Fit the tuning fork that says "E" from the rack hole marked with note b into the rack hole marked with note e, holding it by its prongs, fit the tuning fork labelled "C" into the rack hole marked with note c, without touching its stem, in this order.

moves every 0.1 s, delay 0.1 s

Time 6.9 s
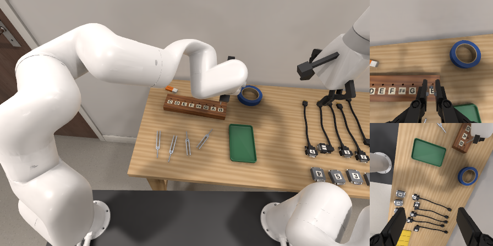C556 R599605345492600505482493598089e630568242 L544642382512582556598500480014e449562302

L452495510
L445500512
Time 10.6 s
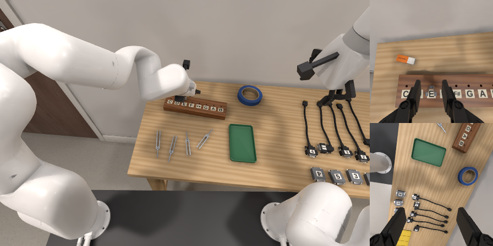C556 R599605345492600505482493598089e630568242 L505653390511582556598500480040e435555295

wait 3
L499493495
L498485489
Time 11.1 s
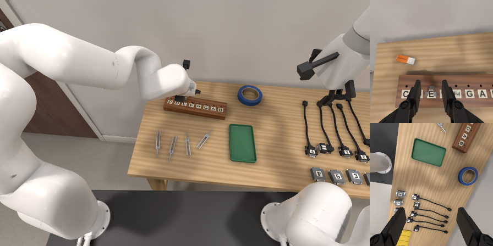C556 R599605345492600505482493598089e630568242 L505653390511582556598500480040e435555295

L498475480
L499474471
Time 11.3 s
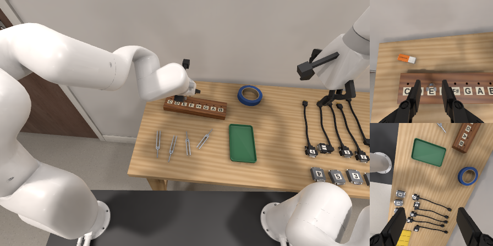C556 R599605345492600505482493598089e630568242 L505650388512582556598500480040e434553292

L505482462501505500500
L512496457501510500500
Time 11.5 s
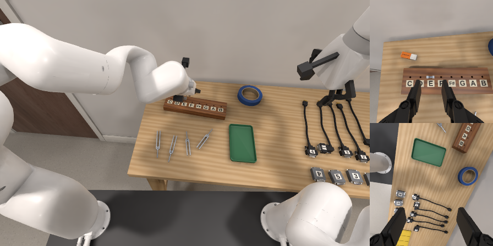C556 R599605345492600505482493598089e630568242 L505645383512582556598500480040e433551284

L514509454501512500500
L516510454502512499500
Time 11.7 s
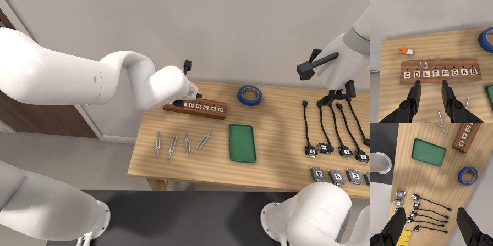C556 R599605345492600505482493598089e630568242 L507644374515581556596500473039e431550277

L518513451502513499500
L517512453502513499500
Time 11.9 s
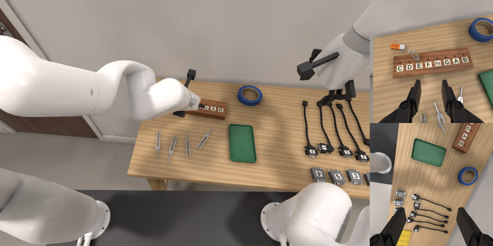C556 R599605345492600505482493598089e630568242 L510646364521580556594500465040e430550273

L517514456502514499500
L517516458502515499500
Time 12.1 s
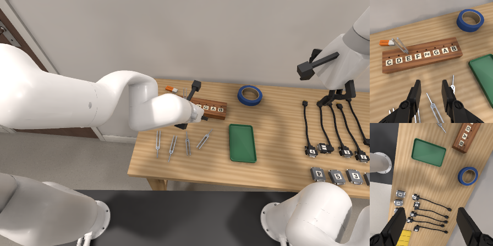C556 R599605345492600505482493598089e630568242 L514648355526579555590500457040e430550270

L515521466501511499500
L513525472500507499500
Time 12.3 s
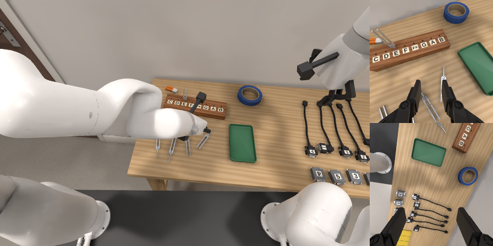C556 R599605345492600505482493598089e630568242 L517651346533578553585501447040e430550268

L510524485
L506519496
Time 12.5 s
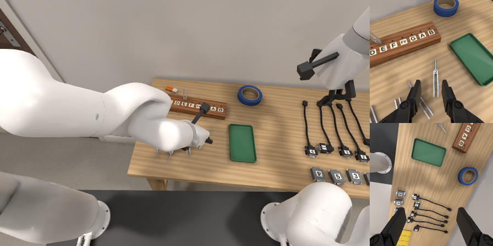C556 R599605345492600505482493598089e630568242 L520656339536578552582500443040e432550271

L503511501
hold
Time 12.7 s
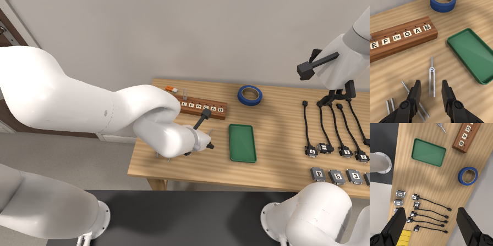C556 R599605345492600505482493598089e630568242 L521660338537578551582500442040e433550276

hold
hold
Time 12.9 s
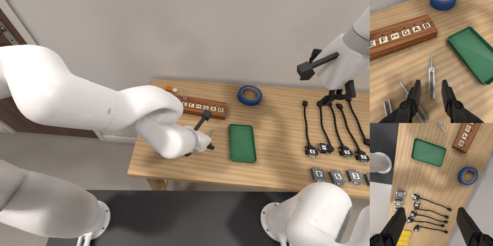C556 R599605345492600505482493598089e630568242 L522661338537578551582500442040e434550277

hold
hold
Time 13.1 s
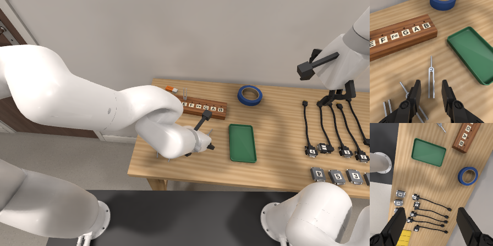C556 R599605345492600505482493598089e630568242 L522661338536578551582500442040e434550277

L501508502
L502515503
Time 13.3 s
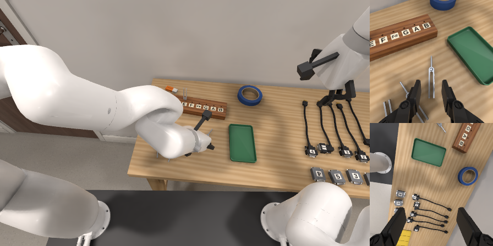C556 R599605345492600505482493598089e630568242 L522661338536578551582500442040e434550277

L503521504
L504520504
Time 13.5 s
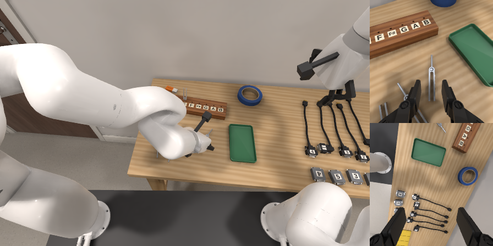C556 R599605345492600505482493598089e630568242 L522665339536578551582500442040e435551281

L503516503
L501509502
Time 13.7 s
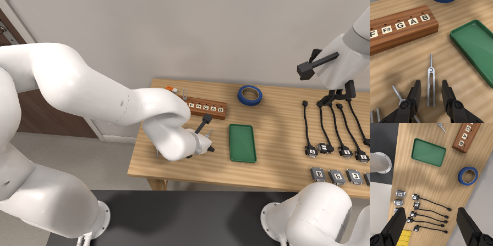C556 R599605345492600505482493598089e630568242 L523670340536578551582500442040e436552287

hold
hold
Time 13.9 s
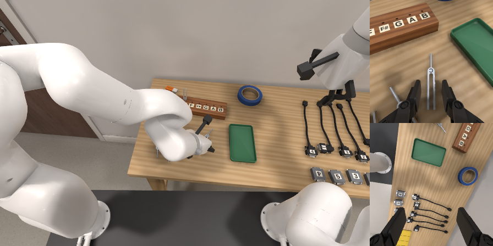C556 R599605345492600505482493598089e630568242 L523671340537578551581500442040e437553289

hold
L500500500500500500460
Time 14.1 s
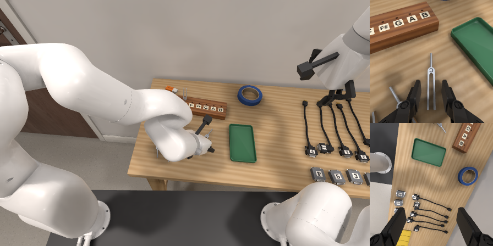C556 R599605345492600505482493598089e630568242 L523671340536578551582500442040e437553289

hold
L500500500
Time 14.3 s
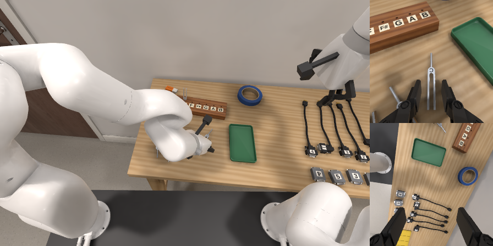C556 R599605345492600505482493598089e630568242 L523671340536578551582500442034e437553289

hold
hold
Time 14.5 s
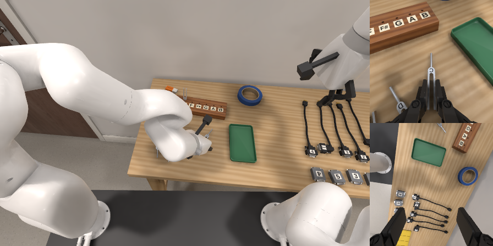C556 R599605345492600505482493598089e630568242 L523671340537578551582500442015e437553289

hold
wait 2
L500493500500501501500
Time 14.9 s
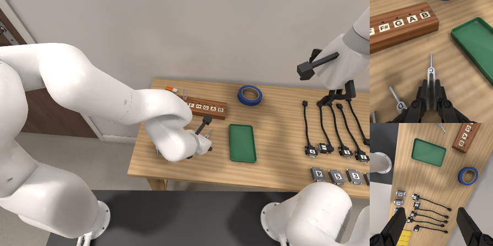C556 R599605345492600505482493598089e630568242 L523671340537578551582500442014e437553289

L500483500501502502500
L500471501503505505500
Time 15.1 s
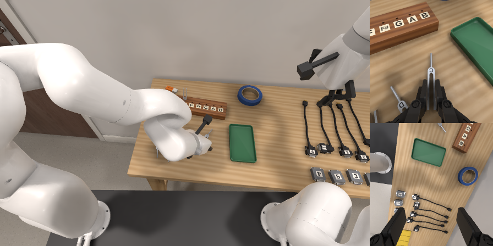C556 R599605345492600505482493598089e630568242 L523669340536578551581501441014e437553288

L499466500503508508500
L495464506504511510500
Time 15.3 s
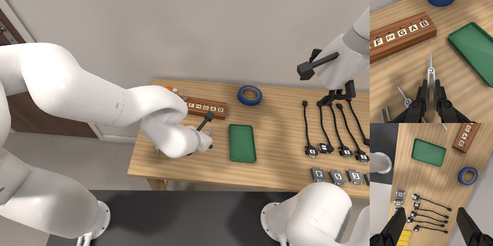C556 R599605345492600505482493598089e630568242 L523663340535578551578506438014e435551283

L490467515505512510500
L488476517505513511500
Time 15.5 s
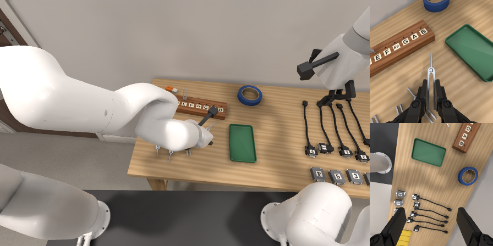C556 R599605345492600505482493598089e630568242 L522656342533580551572514432014e433550275

L492487512506514512500
L494494507507515513500
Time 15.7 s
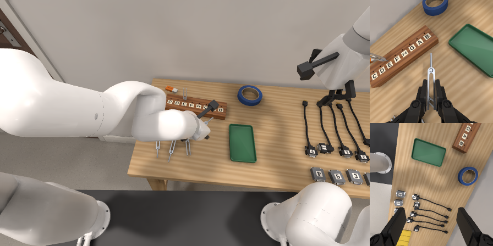C556 R599605345492600505482493598089e630568242 L520651345531581550564521426014e431550270

L494495507506514513500
L494496508506514513500
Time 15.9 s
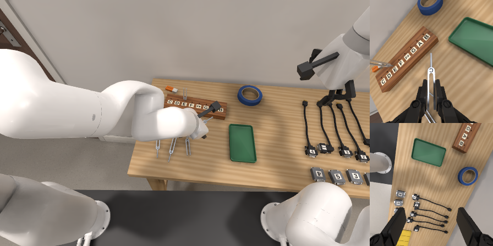C556 R599605345492600505482493598089e630568242 L518650347529581552554531422014e430550269

L494497508506514513500
L493497510506514513500
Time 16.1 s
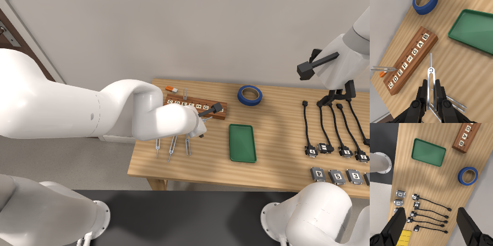C556 R599605345492600505482493598089e630568242 L517650348527581552542538418014e430550269

L493496510506514513500
L492497512506514513500
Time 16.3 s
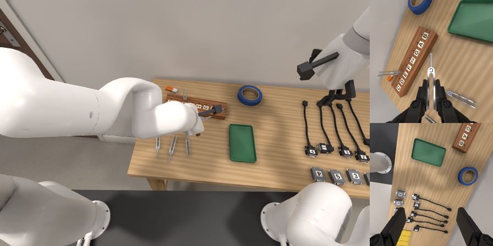C556 R599605345492600505482493598089e630568242 L516649350524581553530545416014e429550269

L491497512506514513500
L491497513506513513500
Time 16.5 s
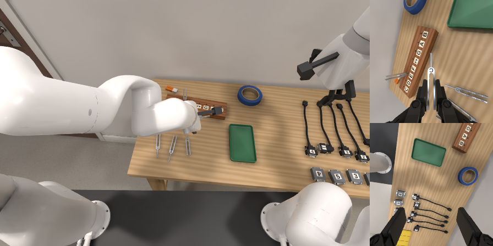C556 R599605345492600505482493598089e630568242 L514648353522581554517551416014e429550269

L490497513506514514500
L491497513506514513500
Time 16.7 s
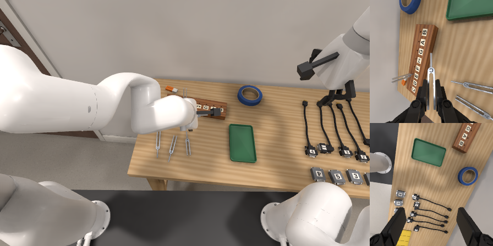C556 R599605345492600505482493598089e630568242 L512648355520581555503556417014e429550270

L491497513506514513500
L490497513506514513500
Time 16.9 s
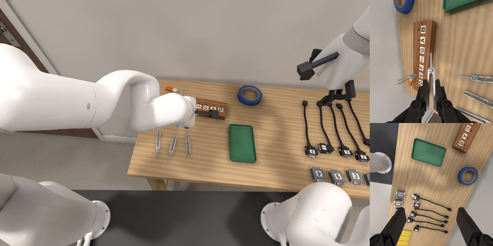C556 R599605345492600505482493598089e630568242 L510647358518580557489559420014e429550270

L490497513506514513500
L490497513506514513500
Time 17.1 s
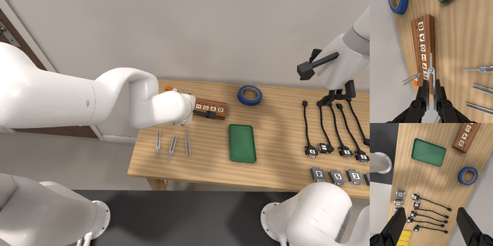C556 R599605345492600505482493598089e630568242 L508646361516580558476560424014e429550270

L491497513506513513500
L491497513506513513500
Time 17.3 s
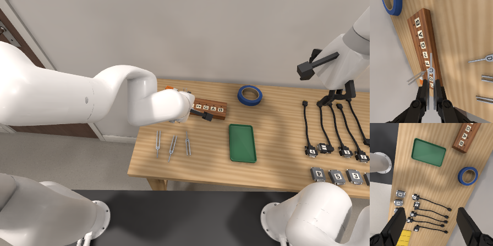C556 R599605345492600505482493598089e630568242 L506646363515579560462561430014e429550271

L491496514506514513500
L491496514506514513500
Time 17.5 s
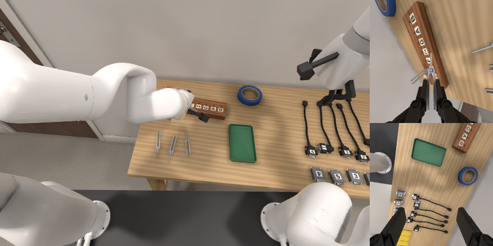C556 R599605345492600505482493598089e630568242 L504645366513577562450559437014e429550271

L491496513506514513500
L491497512506514513500
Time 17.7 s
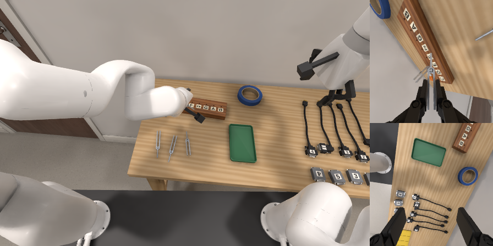C556 R599605345492600505482493598089e630568242 L502644369513576564439557445014e429550272

L491497513506514513500
L490497514506514513500
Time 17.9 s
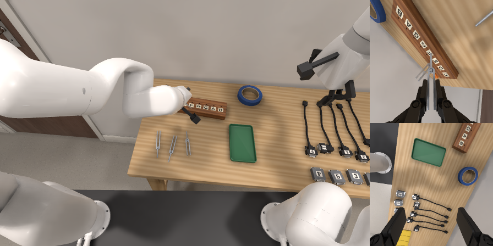C556 R599605345492600505482493598089e630568242 L500644371512574566428552454014e429550272

L491497513506514513500
L491497513506514513500
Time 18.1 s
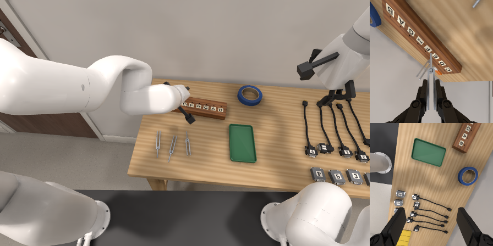C556 R599605345492600505482493598089e630568242 L498643374512572568419547464014e429550273

L491497513506514513500
L491496514506514513500
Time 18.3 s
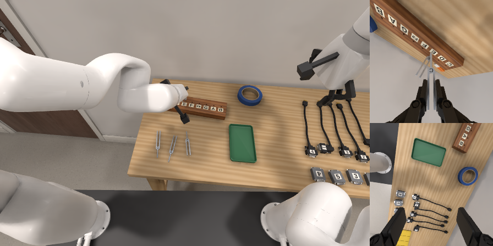C556 R599605345492600505482493598089e630568242 L497643377512571570412540475014e429550274

L491497513506514513500
L491497512506514513500
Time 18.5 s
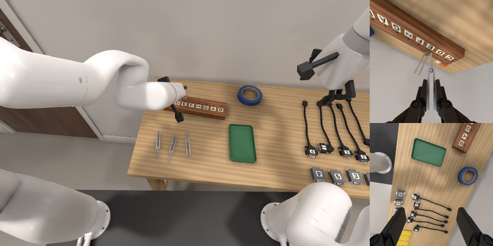C556 R599605345492600505482493598089e630568242 L495642380513569571406532486014e429550275

L491496512506514513500
L493497512506514513500
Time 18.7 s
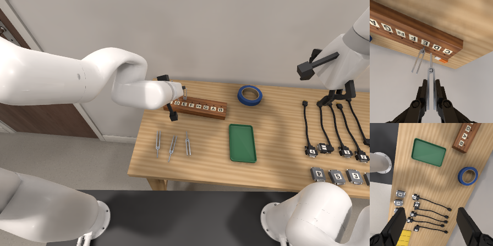C556 R599605345492600505482493598089e630568242 L493641382514567573403524497014e429550275

L494499509506514513500
L495500507505513512500
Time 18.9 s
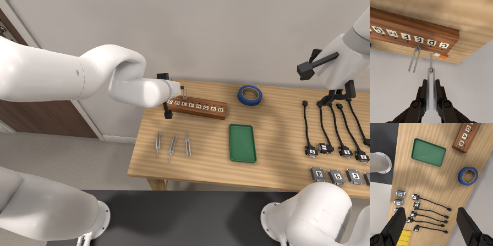C556 R599605345492600505482493598089e630568242 L491640385515565574401514508014e429550277

L496499505505512511500
L496503507504508508500
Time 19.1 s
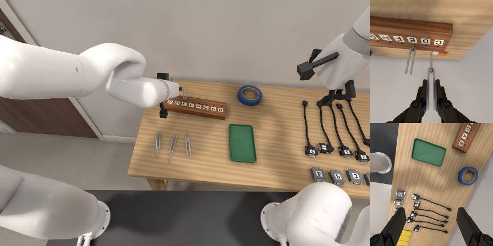C556 R599605345492600505482493598089e630568242 L490641386517564575402506517014e429550277

L494512509
L493516510500501501500
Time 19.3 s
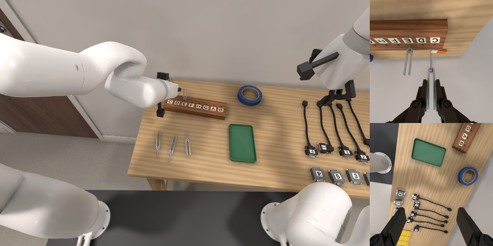C556 R599605345492600505482493598089e630568242 L489642387518563576403500523014e429550279

L496513505
L500508501
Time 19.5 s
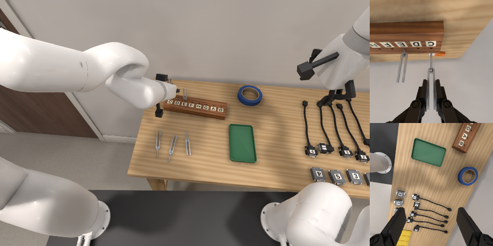C556 R599605345492600505482493598089e630568242 L488645389518563576403500523014e429551282

L500506499
hold
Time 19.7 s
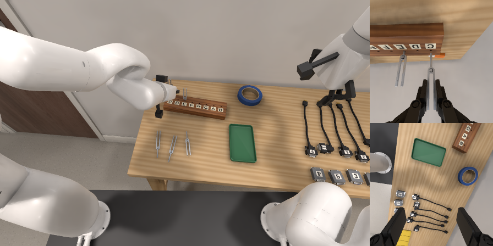C556 R599605345492600505482493598089e630568242 L488647389518563576403500523014e430551283

L500501499
hold
hold
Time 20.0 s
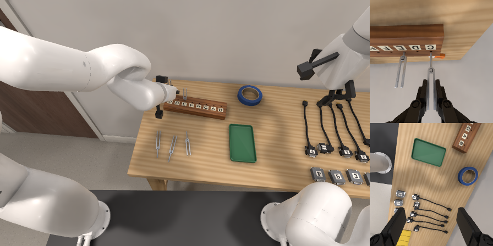C556 R599605345492600505482493598089e630568242 L488647389518563576403500523014e430551284

hold
L500502500
L500503500
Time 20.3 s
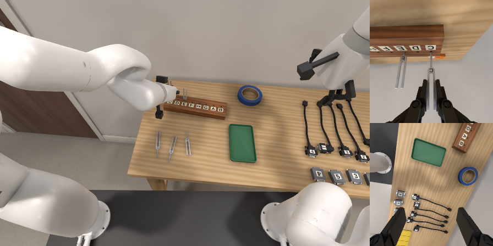C556 R599605345492600505482493598089e630568242 L488647389518563576403500523014e430551284

L501503500
L501503500
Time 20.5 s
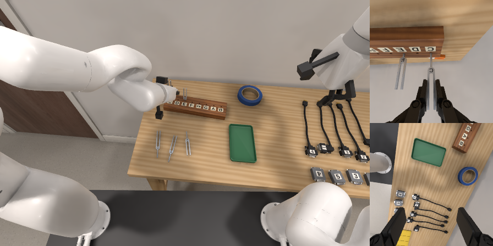C556 R599605345492600505482493598089e630568242 L488648389518563576403500523014e430551284

L500504500
L500504500
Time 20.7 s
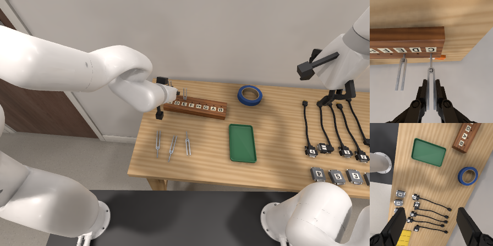C556 R599605345492600505482493598089e630568242 L488648389518563576403500523014e430551285

hold
hold
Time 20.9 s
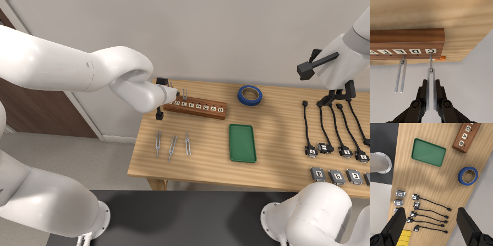C556 R599605345492600505482493598089e630568242 L488649389518563576403500523014e430551285

L500500500
hold
hold
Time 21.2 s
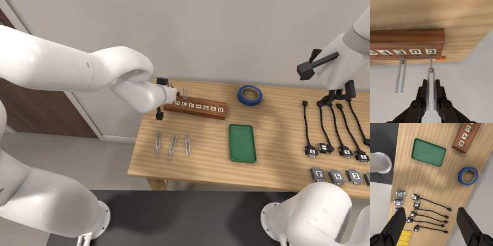C556 R599605345492600505482493598089e630568242 L488649389518563576403500523014e430551285

L500505500
L500511500
L500514500
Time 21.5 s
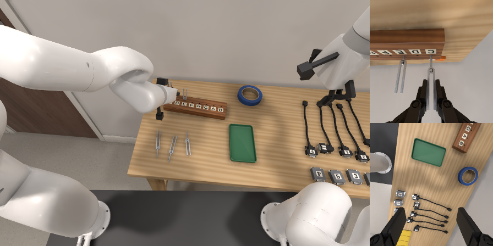C556 R599605345492600505482493598089e630568242 L488650389518563576403500523014e430551286

L500511500
L500507500
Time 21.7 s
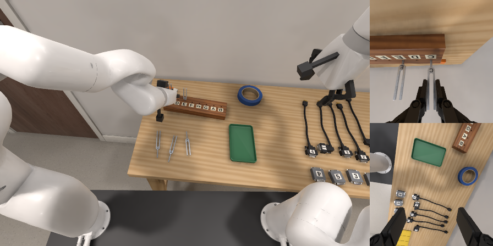C556 R599605345492600505482493598089e630568242 L488653389518563576403500523014e431552288

hold
hold
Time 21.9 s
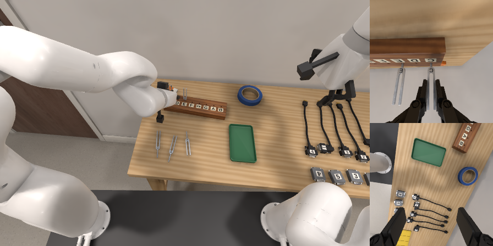C556 R599605345492600505482493598089e630568242 L488654389518563576403500523014e431552289

hold
L500502500500500500525
